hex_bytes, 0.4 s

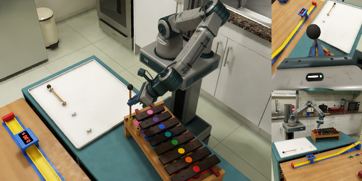R -22 918 910, -68 71 18, 28 3 96, 6. Base. Camera 1181, 0 68 73, 100 0 0

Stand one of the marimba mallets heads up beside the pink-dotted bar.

7AC80885F800800800FFF800800800
